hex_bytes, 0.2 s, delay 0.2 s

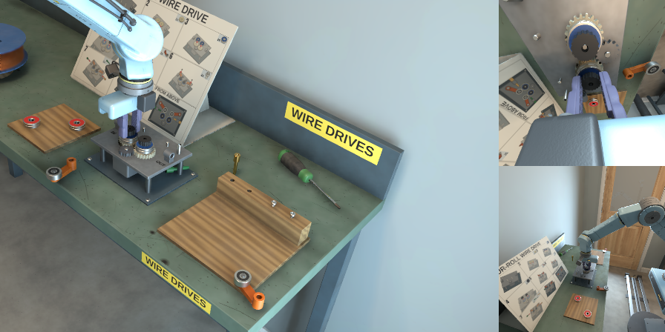R -154 617 942, -2 100 0, -60 -1 -80, 24. Base. Camera 707, 8 59 81, 99 -14 0

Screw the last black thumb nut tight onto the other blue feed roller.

81F80580180A7F5A73FFF800800800
